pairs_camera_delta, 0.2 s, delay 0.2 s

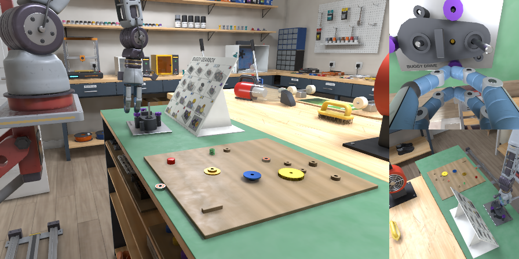R -230 -75 1038, -7 97 22, 33 23 -91, 0, tips 18 -9 147, 18 1 143, -18 5 146, -18 -6 146. Base. Camera 289, 0 -96 -27

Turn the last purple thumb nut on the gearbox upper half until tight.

position x=+3 y=-1 z=+12 rotation rx=-0.6 ry=+48.7 rz=+13.6 thumb thumb_x=+1 thumb_y=+19 thumb_z=-10 index index_x=+0 index_y=-17 index_z=-10 middle middle_x=+0 middle_y=-24 middle_z=-15 ring ring_x=+0 ring_y=+24 ring_z=-14 | base forward=+0 left=+0 turn_left=+0.0
